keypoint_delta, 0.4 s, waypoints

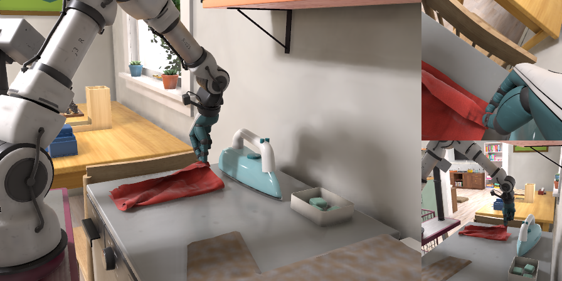R -20 368 1103, 17 93 -33, -41 37 83, 0, tips 16 37 123, 17 53 124, 7 45 63, -10 43 55. Camera 1288, 0 27 96, 100 -1 0

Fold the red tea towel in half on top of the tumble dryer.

R499502505503498500502498499t500505499i501495498m500500500r500500500
